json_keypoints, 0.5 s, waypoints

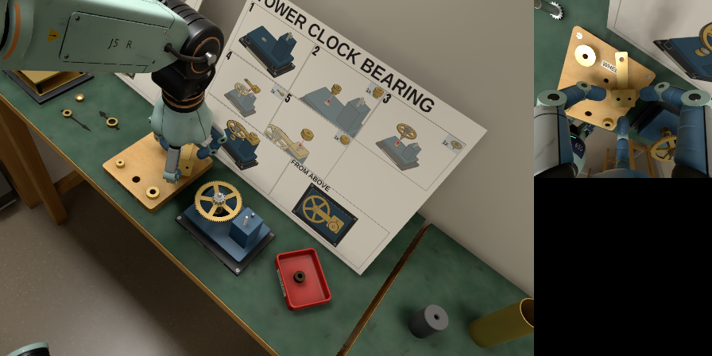R 506 205 40, 0 0 -100, 42 -91 0, 51, tips 0 -34 134, 29 17 134, -29 16 134. Base. Camera 361 -188 612, 39 44 -81, 88 -43 19
{"arm": {"points": [505.7, 205.1, 159.8, 491.3, 237.5, 39.8, 520.8, 173.0, 39.8], "thumb": [0.0, -33.6, 134.3], "index": [29.0, 16.6, 134.3], "middle": [-29.1, 16.4, 134.1]}, "base": [0.0, 0.0, 0.000]}

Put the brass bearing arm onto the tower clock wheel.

{"arm": {"points": [507.1, 204.2, 141.3, 491.2, 236.5, 21.4, 523.9, 173.1, 21.2], "thumb": [0.0, -33.5, 134.3], "index": [29.4, 16.4, 134.5], "middle": [-29.0, 17.2, 134.1]}, "base": [-0.2, 0.0, 0.000]}
